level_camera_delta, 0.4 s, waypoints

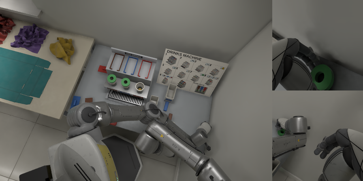R 147 940 20, 0 100 0, 97 0 -25, 66, tips 12 9 134, 26 92 136, 7 92 135, -11 43 71. L 460 1252 136, 0 100 0, -73 0 -68, 50, tips 13 -16 134, 26 -83 135, 7 -82 135, -11 -44 70. Base. Camera 1271, 0 94 33, 100 0 0

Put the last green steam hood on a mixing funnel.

R500500500499500500501t500500500i500500500m500500500r500500499 L498478501500500501485t501485498i499507499m500508498r500500496 B500500499
